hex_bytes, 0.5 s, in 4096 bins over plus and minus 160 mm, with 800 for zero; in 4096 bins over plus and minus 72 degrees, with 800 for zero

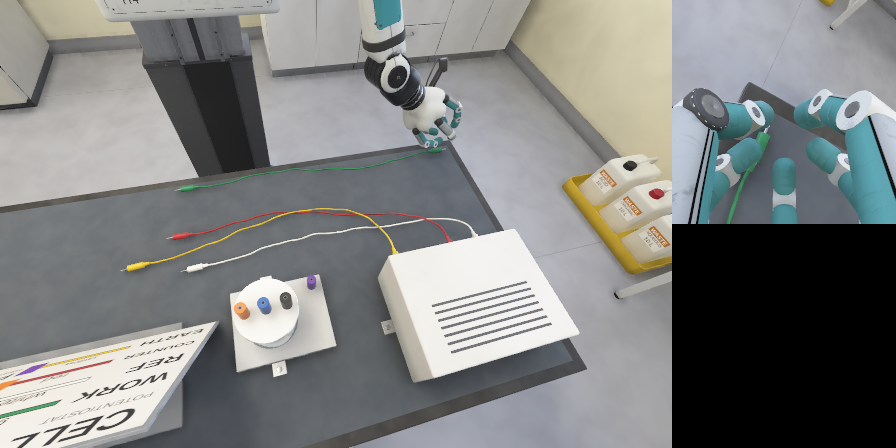R 302 519 590, 72 68 14, -3 24 -97, 34, tips 0 -25 147, 24 -8 147, 15 20 147, -14 20 146, -24 -8 147. Base. Camera 1444, 6 86 51, 100 -6 0

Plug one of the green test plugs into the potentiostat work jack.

7577FD8BF8257C77B4C98800800800800800800800800800800800800800800800800800800
